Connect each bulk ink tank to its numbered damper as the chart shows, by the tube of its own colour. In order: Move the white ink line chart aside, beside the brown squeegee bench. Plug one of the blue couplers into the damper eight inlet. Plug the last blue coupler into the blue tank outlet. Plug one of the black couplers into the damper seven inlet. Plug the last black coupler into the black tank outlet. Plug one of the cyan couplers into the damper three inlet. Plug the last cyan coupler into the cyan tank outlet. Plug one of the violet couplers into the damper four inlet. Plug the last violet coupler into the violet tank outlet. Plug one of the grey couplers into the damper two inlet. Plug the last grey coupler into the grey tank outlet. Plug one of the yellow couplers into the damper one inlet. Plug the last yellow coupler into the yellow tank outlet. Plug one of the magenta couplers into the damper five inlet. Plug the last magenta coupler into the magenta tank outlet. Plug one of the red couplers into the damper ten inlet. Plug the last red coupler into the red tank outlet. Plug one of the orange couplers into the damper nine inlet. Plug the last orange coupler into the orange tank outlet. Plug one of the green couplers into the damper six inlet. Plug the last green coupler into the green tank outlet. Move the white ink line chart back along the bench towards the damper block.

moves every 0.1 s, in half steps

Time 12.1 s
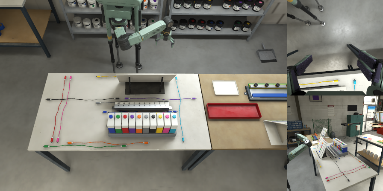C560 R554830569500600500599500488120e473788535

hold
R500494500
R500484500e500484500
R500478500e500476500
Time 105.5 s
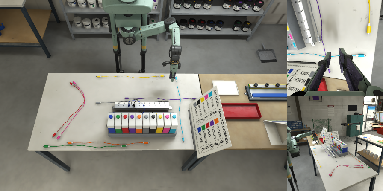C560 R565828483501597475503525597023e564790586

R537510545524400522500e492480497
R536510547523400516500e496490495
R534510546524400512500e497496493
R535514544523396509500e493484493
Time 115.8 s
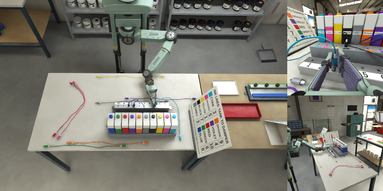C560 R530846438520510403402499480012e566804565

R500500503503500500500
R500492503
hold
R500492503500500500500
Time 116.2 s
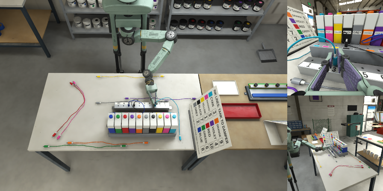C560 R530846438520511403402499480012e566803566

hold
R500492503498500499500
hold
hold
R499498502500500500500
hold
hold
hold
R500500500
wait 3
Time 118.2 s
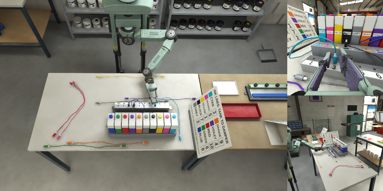C560 R529845442520512403402495479023e566802568

R498488552505494552500
R505488552509488577500
R510486541512482594500
R516486533514474602500
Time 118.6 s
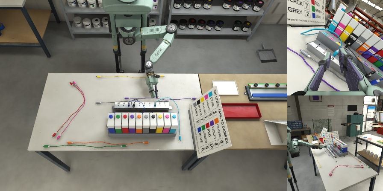C560 R531842453518531407426442467023e567802583

R522484528515468604500
R526482526517462602500e492470536
R528482522518456600500
R533484518522448598500
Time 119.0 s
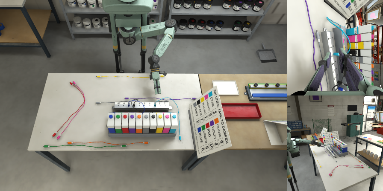C560 R537838458512554417498416445023e566798591

R535488512522444594500
R535492505524440588500e500496483
R538496502525434586500e499496473
R537496499528432578500e499492460
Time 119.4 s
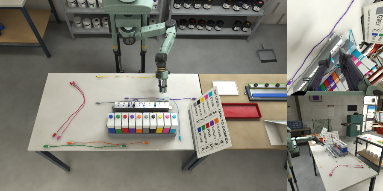C560 R545836459505574433571450451023e566797588

R538498495529428574500e497488452
R542500488535430566500e494484439
R546504483541440553500e488482423
R551504479547458538500
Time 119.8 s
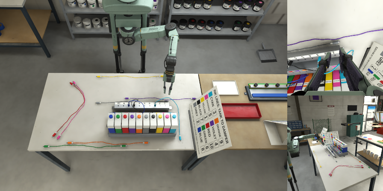C560 R555836456495590457599499486023e565794575

R555506477549482524500
R555504477545496517500
R549504478538502512500
R545504480532504510500
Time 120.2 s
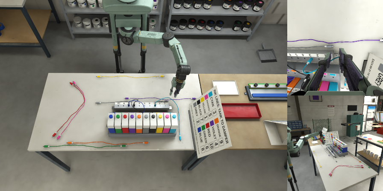C560 R566836452483598487598516492023e558794549

R544504482527504507500
R538506485519502504500
R527504490510502500500
hold
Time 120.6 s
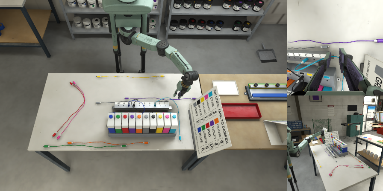C560 R572837449479598499597521493023e546797529

hold
hold
hold
R500500500500500500500
hold
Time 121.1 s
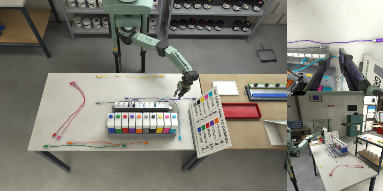C560 R572837449479598499598520493023e546797529

B506500500
B517501500
R502504497 B530501500
B541501500
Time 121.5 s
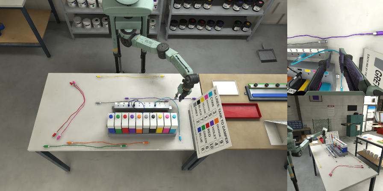C560 R573837440479598499598520493023e546797522

B551501500
B558502500
B562502500
B564502500
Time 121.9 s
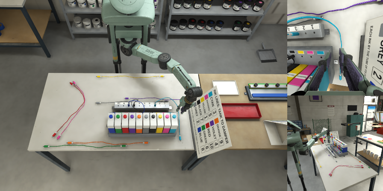C560 R574837414479598499598520493023e547797497

B564502500
B561502499
B557501499
B549501500
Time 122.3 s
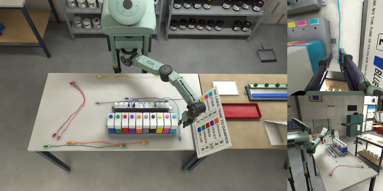C560 R575837388479598499598520493023e547797471

B541501500
B530501500
B518501500
hold
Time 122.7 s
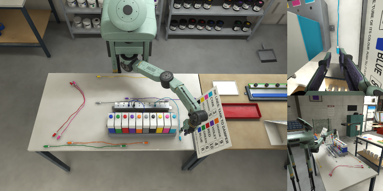C560 R575837377479598499598520493023e548797457

hold
R499498502
hold
hold
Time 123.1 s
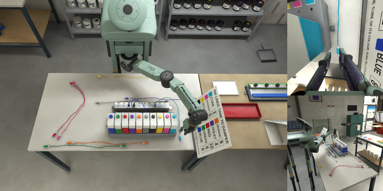C560 R575837378479598499598520493023e548797457

hold
hold
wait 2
R498522499500498500500
R496546499500494500500
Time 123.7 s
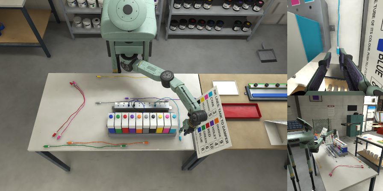C560 R575840377480598499598520494023e549798458

R498564499500492500500
R498570499500492500500
R496562499
R497548500499498502500e513518509
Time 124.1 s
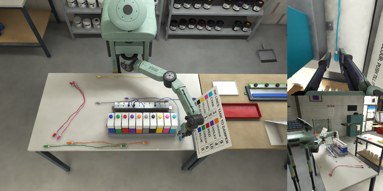C560 R574854377480598498598520498023e554804462

R500532500
R501516498500500500500
R500508500
hold
hold
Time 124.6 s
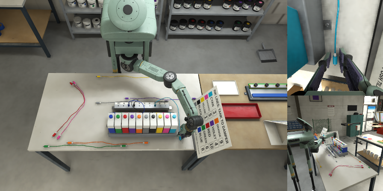C560 R574857377479598498598521498023e555806463

R500502500500500500476
hold
hold
hold
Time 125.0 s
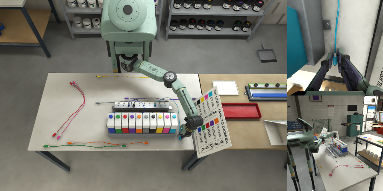C560 R574858377479598498598521498013e555806463

hold
hold
hold
hold
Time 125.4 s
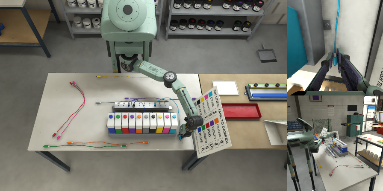C560 R574858377479598498598521498012e555806463

R500490500
R500476500
R500450500
R500422500
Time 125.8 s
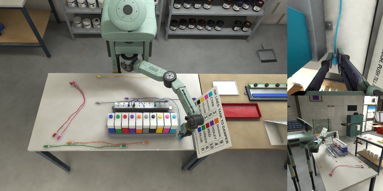C560 R574852377479598498598521499012e554804462

R500406500
R500402500
R497416500
R499442502
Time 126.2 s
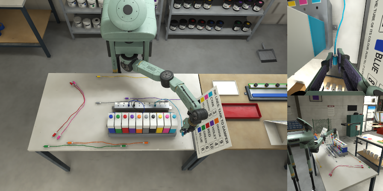C560 R574832377479598497598521498012e547796456

R500468500
R501488498
hold
R500500500
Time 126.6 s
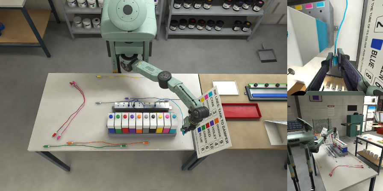C560 R574828377479598498598521499012e544794454

hold
hold
B497500500
B490502500
